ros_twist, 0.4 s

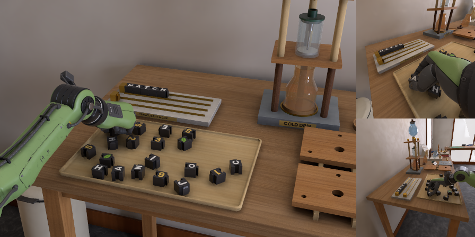R 528 -153 24, 38 45 -81, 76 -64 0, 11, tips 15 27 124, 15 63 126, 7 43 73, -10 40 65. Base. Camera -245 -778 596, 76 44 -49, 50 -87 0

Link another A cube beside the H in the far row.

twist: {linear: {x: 0.003, y: 0.002, z: 0.000}, angular: {x: -0.59, y: 0.36, z: 0.59}}
gripper: {position: 0.000}
thumb: {thumb_x: 0.001, thumb_y: 0.003, thumb_z: 0.000}
index: {index_x: 0.000, index_y: 0.000, index_z: 0.000}
middle: {middle_x: 0.000, middle_y: 0.000, middle_z: -0.004}
ring: {ring_x: 0.000, ring_y: 0.000, ring_z: -0.003}
cmd_vel: {linear: {x: 0.000, y: 0.000}, angular: {z: 0.000}}
